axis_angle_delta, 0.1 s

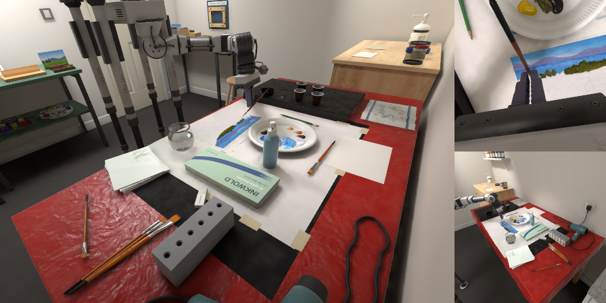R 758 53 74, 15 0 -99, 8 -100 2, 5. Base. Camera 1239 -641 417, -55 61 -56, 76 64 -4

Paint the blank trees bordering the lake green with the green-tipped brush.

position: -0.5 0.9 0.6; rotation: -0.51 0.85 -0.13 0.2; gripper: 0.0
base: 0.0 0.0 0.0
